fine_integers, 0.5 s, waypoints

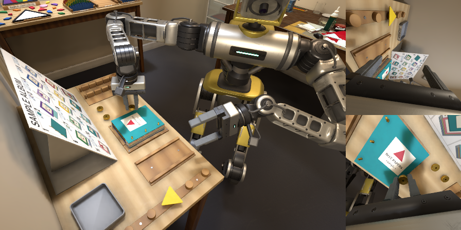R 299 -360 68, 0 0 -100, 41 -91 0, 23. L 412 -93 139, 56 -78 -29, 25 -17 95, 110. Base. Camera 796 -59 582, -69 -19 -70, -30 95 4
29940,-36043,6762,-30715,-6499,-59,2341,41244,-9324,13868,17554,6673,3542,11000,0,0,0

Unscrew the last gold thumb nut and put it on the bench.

27717,-45391,4782,-31330,-2080,42,41,41254,-9349,13873,17555,6681,3548,11000,-12,4,-1
